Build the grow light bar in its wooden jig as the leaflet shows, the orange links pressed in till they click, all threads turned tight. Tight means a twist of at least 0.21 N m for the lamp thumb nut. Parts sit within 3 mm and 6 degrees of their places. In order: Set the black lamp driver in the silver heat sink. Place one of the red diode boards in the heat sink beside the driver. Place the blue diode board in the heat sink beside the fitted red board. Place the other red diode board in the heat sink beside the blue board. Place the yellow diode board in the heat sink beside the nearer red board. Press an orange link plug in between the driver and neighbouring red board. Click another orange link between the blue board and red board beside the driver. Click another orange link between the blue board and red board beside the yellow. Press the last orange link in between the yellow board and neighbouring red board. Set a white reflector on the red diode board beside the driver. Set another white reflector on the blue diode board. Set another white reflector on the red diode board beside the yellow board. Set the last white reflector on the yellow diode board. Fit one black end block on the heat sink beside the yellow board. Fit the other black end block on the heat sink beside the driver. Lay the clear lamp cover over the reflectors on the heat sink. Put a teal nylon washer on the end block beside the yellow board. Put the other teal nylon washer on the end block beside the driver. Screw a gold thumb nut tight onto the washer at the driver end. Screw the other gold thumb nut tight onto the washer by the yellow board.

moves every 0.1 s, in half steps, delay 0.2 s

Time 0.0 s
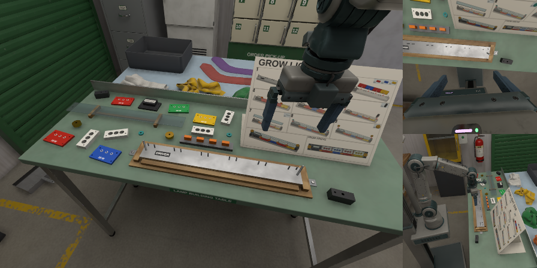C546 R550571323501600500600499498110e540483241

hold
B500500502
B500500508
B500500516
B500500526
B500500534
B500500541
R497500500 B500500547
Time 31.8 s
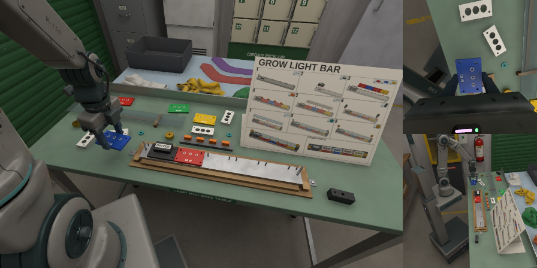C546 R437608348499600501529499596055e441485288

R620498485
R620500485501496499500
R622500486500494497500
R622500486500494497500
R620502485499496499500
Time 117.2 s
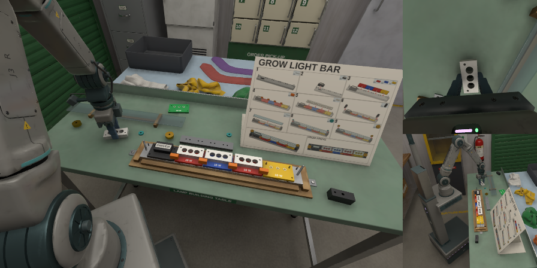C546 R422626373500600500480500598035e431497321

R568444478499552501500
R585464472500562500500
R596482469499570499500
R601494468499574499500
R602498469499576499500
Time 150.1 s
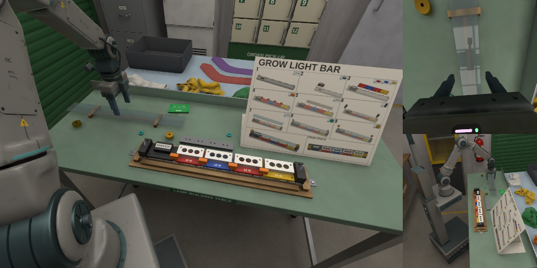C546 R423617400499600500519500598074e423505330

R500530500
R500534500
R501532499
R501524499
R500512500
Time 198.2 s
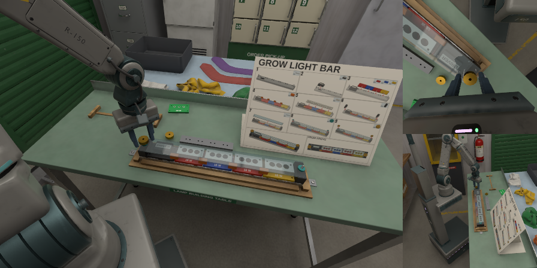C546 R456613350500600500425500434041e422490301

R500500500499386501500
R500500500500386500500
R500500500500384500500
R500500500500384500500
R500500500500386500500
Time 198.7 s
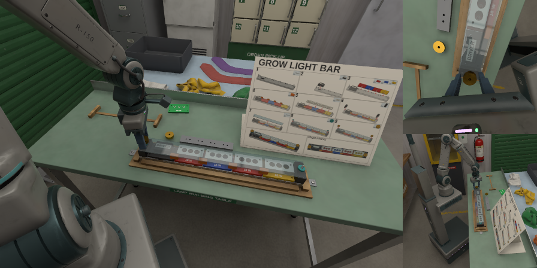C546 R456613350500600500521500402041e431487299

R500500500500386500500
R500500500500386500500
R500500500500386500500
R500500500500386500500
R500500500500384500500
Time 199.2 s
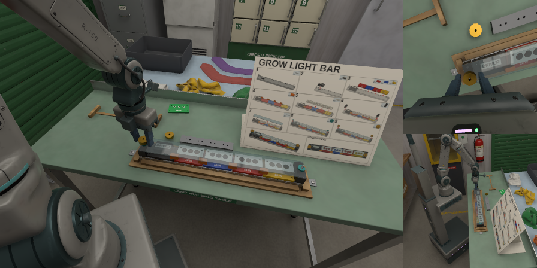C546 R456613350501600500596499471041e436486297

R500500500500384500500
R500500500500386500500
R500500500500386500500
R500500500500386500500
R500500500500384500500
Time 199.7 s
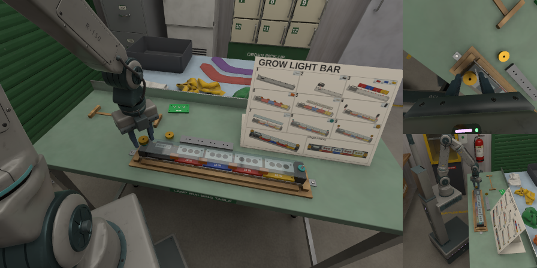C546 R456613350500600501572499570041e440486296

R500500500500384500500
R500500500500400500460
R500500500500480500500
R500500500500566500500
R500500500500608500500
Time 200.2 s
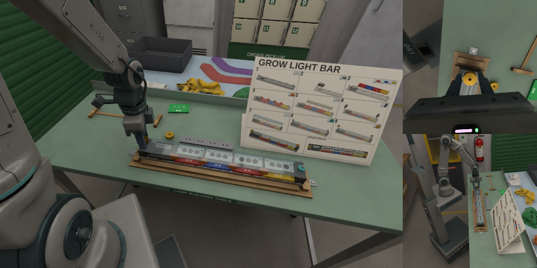C546 R456613350500600501485499599031e443486296

R500500500500616500500
R500500500500616500500
R500500500500616500500
R500500500500616500500e482502507
R500500500500616500500
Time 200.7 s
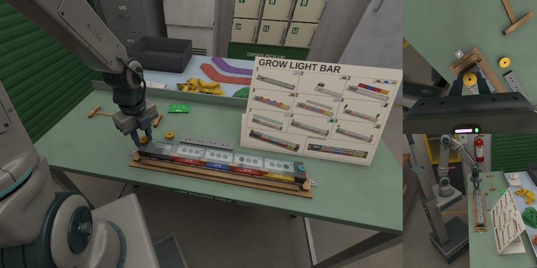C546 R456613350500600501574499567030e441486296

R500500500500616500500
R500500500500616500500
R500500500500616500500
R500500500500616500500
R500500500500616500500
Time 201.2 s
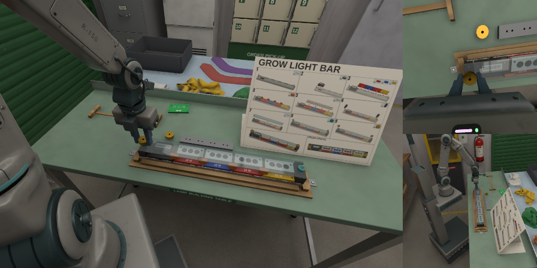C546 R456613350501600500594500467030e437486297

R500500500500616500500
R500500500500616500500
R500500500500616500500
R500500500500616500500
R500500500500616500500
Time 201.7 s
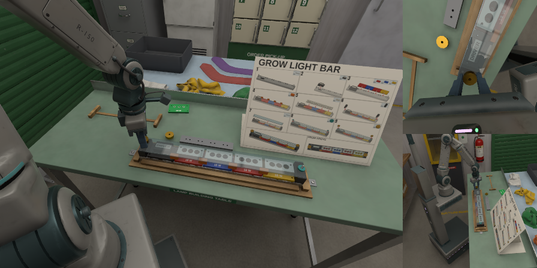C546 R456613350500600500516500401030e432487299

R501498501500616500500
R501498501500616500500
R501498501500616500500e453514513
R500498500500614500500
R500498500500614500500
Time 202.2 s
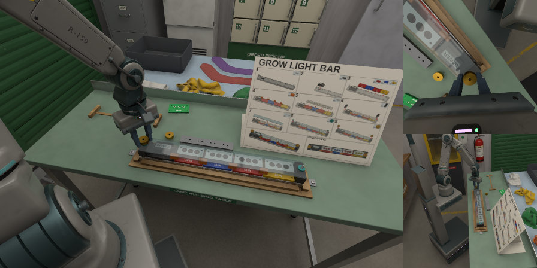C546 R455613350499600500421499439030e425489301

R501498501500616500500
R501498501500616500500
R501498501500608500500
R501498501501568499500
hold
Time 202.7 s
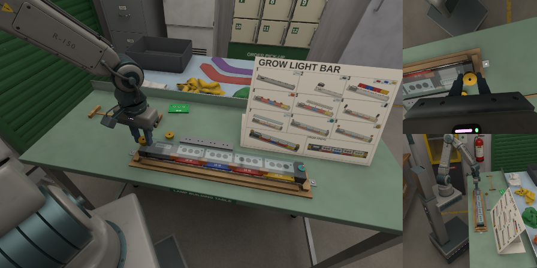C546 R455613350499600500408499540030e409495305

hold
R501498501500500500500
hold
R501498501500490500511
R501498501500452500500
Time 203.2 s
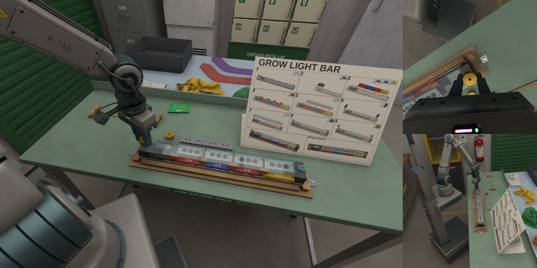C546 R455613350499600501419499558030e404498307

R500500497499412499500
R500500497500392500500
R499500499499388501500
R500500500499388501500
R500500500500388500500
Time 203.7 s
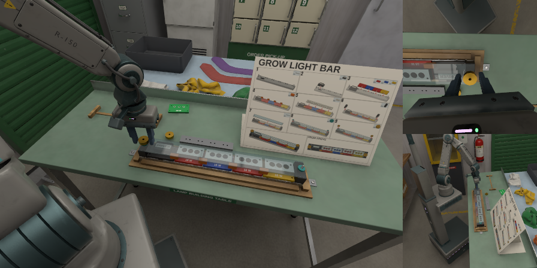C546 R455613350499600500400499497041e413493304

R500500500500388500500
R500500500500390500500
R500500500500390500500
R499500499500388500500
R499500499500388500500
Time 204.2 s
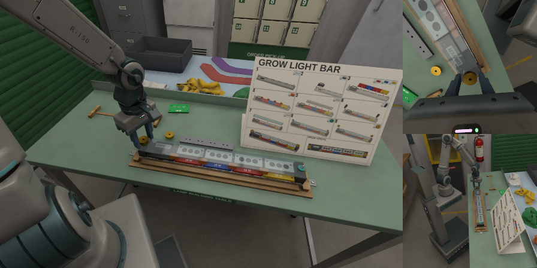C546 R456613350500600500451499413041e426489301

R500500500500390500500
R500500500499390501500
R501500499499388501500
R500500500500388500500
R500500500500388500500
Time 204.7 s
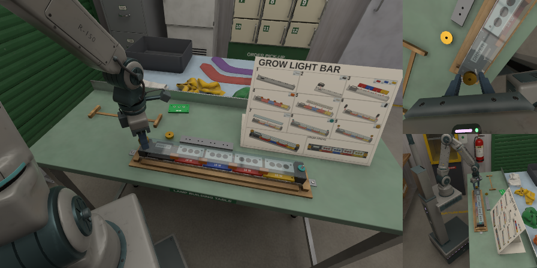C546 R456613350500600499550499414041e433487299

R500500500500388500500
R500500500500390500500
R500500500500390500500
R500500500500388500500
R500500500500388500500
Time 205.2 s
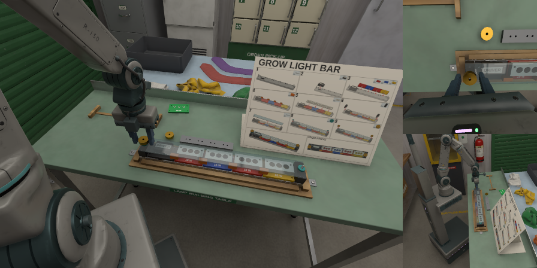C546 R456613350501600500600499499041e438486297

R500500500500388500500
R500500500500388500500
R500500500500388500500
R500500500500388500500
R500500500500404500460
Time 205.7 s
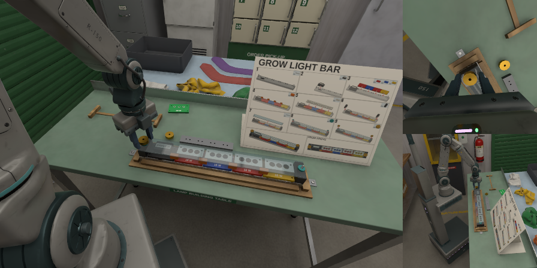C546 R456613350501600501551499586041e441486297

R500500500500484500500
R500500500500570500500
R500500500500614500500
R500500500500622500500
R500500500500622500500
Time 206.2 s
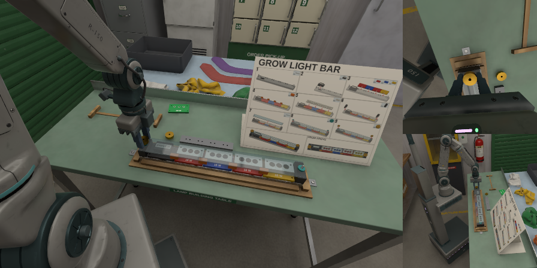C546 R456613350501600501538499592031e442486296

R500500500500622500500
R500500500500620500500e482502507
R500500500500620500500
R500500500500620500500
R500500500500622500500
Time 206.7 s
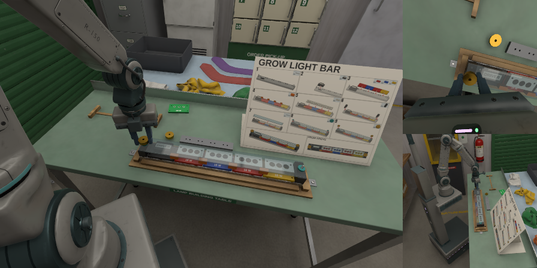C546 R456613350501600500600499505031e438486297

R500500500500622500500
R500500500500620500500
R500500500500620500500
R500500500500622500500
R500500500500622500500
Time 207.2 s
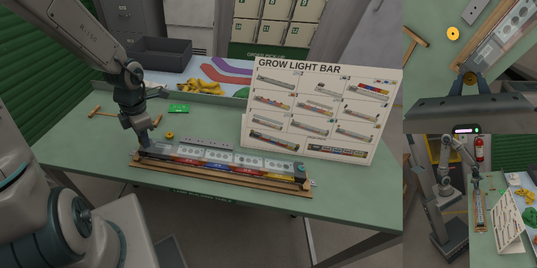C546 R456613350500600499548500412031e434487299

R500500500500616500500
R500500500500598500500
R500498500500578500500
R500498500500566500500e473506507
R500498500500564500500
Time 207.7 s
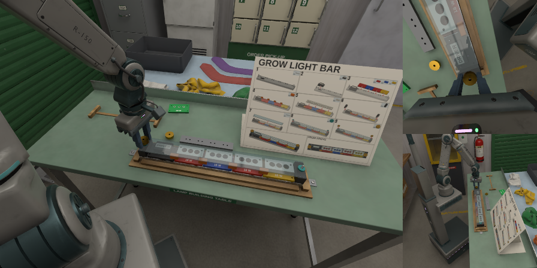C546 R456613350499600500451499413031e428488300

R500498500499566499500
R500498500500564500500
R500500500500548500500
R501500499500530500500
R501500499500522500500
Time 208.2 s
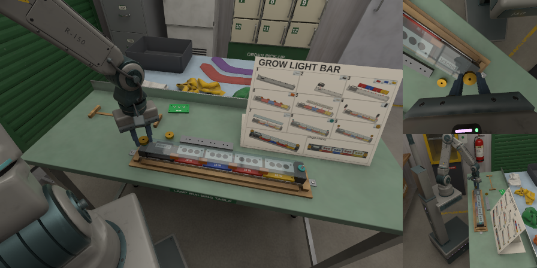C546 R455613350499600500411499454029e421490302

R500500500500498500500
hold
hold
hold
hold
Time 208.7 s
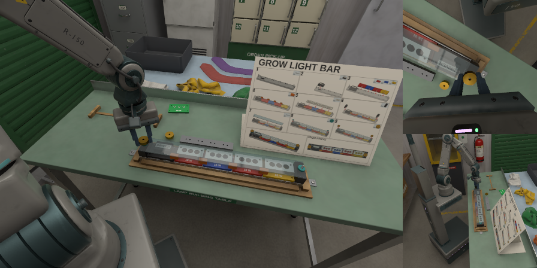C546 R455613350499600500408499461029e420490302

R500500500500498500513
hold
hold
R500500500500498500500
hold
hold
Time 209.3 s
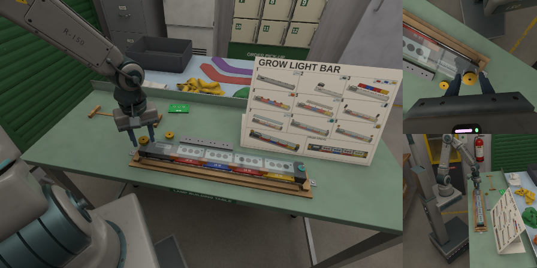C546 R455613350499600500408499460042e420490302

R500488500
R500476500500498500500
R501468501500490500500
R503466503500480500500
R504472507500464500500
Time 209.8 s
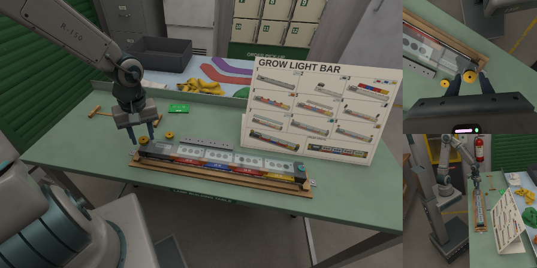C546 R456610350499600500409499458042e421489300

R506484509500448500506
R507494510500434500500
R508500511500426500500
R510500513500424500500
R510500513500422500500
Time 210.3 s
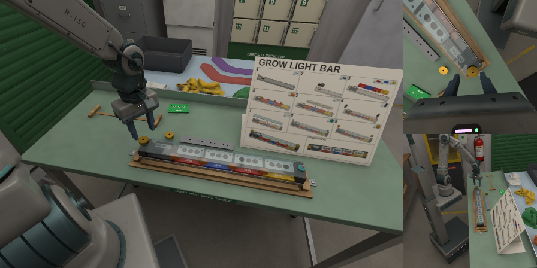C546 R457605352499600500437499423048e427487295

R510500513500422500500
R508500511500422500500
R508500511500422500500
R510500513500422500500
R510502513500420500500
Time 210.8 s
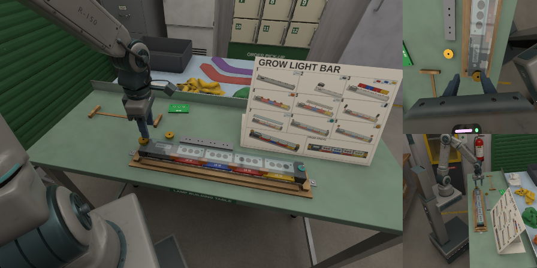C546 R459605356500600500504500400048e431487298

R510502513500420500500
R510500513501422501500
R508500511501422501500
R508500511500422500500
R510500513500422500500
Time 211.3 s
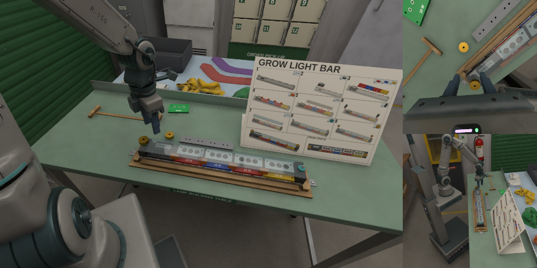C546 R462605359499600500570500428048e434487300

R510500513500422500500
R510500513501422501500
R510500513501420501500
R510500513500420500500
R508500511501422499500
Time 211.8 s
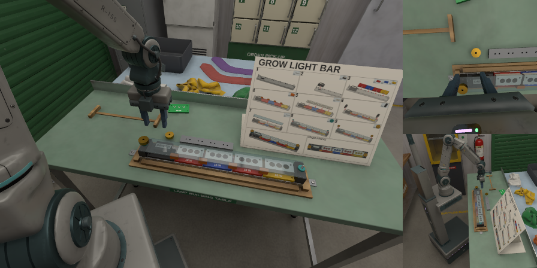C546 R465605363499600500600501493048e438488303

R508500511503422500500
R510500513501422501500
R510500513500422500500
R508500511500422500500e506504511
R508500511500422500500
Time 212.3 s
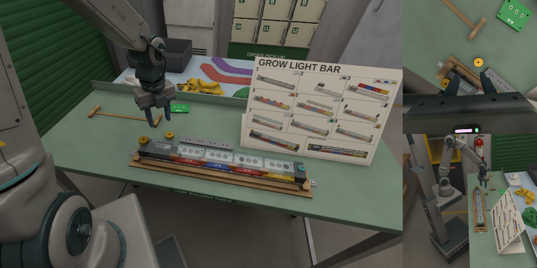C546 R467605366499600500579501562048e441488305

R510506513500420500500
R510516513500420500500
R510534513501422501500
R508548511501426501500
R507556510501434499500
